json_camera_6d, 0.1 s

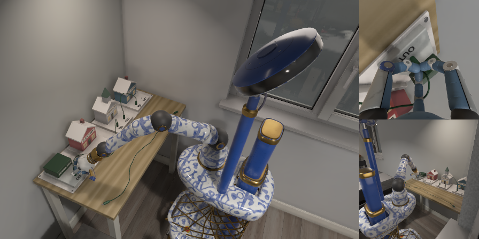R -545 273 1419, -73 52 44, -68 -49 -55, 0, tips 0 -6 130, 8 4 134, -9 4 133. Base. Camera 1277, 9 -72 -68
{"arm": {"position": [-0.545, 0.273, 1.419], "rotation": [0.065, 0.700, -0.711, -0.676, -0.493, -0.547], "gripper": 0.000, "thumb": [0.000, -0.006, 0.130], "index": [0.008, 0.004, 0.134], "middle": [-0.009, 0.004, 0.133]}, "base": [0.000, 0.000, 0.000]}

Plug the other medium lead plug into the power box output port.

{"arm": {"position": [-0.544, 0.273, 1.418], "rotation": [0.065, 0.700, -0.711, -0.679, -0.491, -0.546], "gripper": 0.007, "thumb": [0.000, -0.019, 0.133], "index": [0.014, 0.008, 0.132], "middle": [-0.015, 0.008, 0.131]}, "base": [0.000, 0.000, 0.000]}
